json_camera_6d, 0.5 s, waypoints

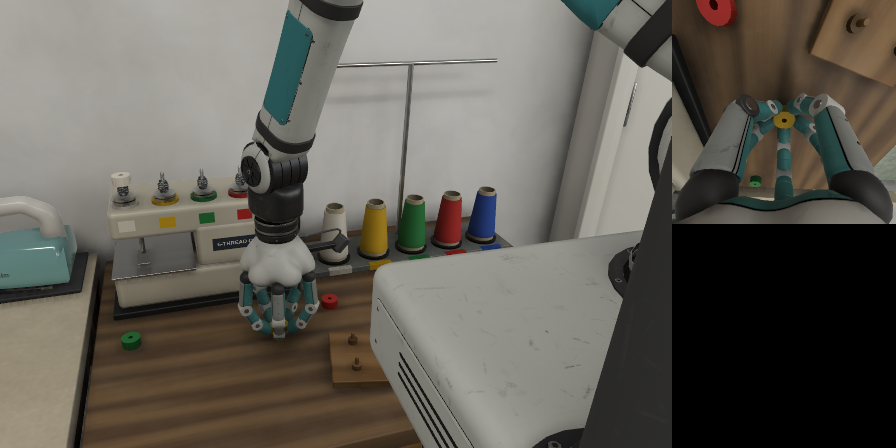R -85 149 817, -2 90 44, -51 37 -78, 21, tips 0 -17 146, 18 -6 146, 11 15 146, -11 15 147, -18 -6 146. Base. Camera 524, 2 -90 -44
{"arm": {"position": [-0.085, 0.149, 0.817], "rotation": [0.859, 0.239, -0.452, -0.511, 0.367, -0.777], "gripper": 0.021, "thumb": [0.000, -0.017, 0.146], "index": [0.018, -0.006, 0.146], "middle": [0.011, 0.015, 0.146], "ring": [-0.011, 0.015, 0.147], "little": [-0.018, -0.006, 0.146]}, "base": [0.000, 0.000, 0.000]}

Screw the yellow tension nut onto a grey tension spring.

{"arm": {"position": [-0.149, 0.055, 0.794], "rotation": [0.871, 0.229, -0.435, -0.492, 0.372, -0.787], "gripper": 0.006, "thumb": [0.000, -0.009, 0.142], "index": [0.006, -0.002, 0.140], "middle": [0.003, 0.005, 0.140], "ring": [-0.004, 0.005, 0.141], "little": [-0.007, -0.002, 0.140]}, "base": [0.000, 0.000, 0.000]}
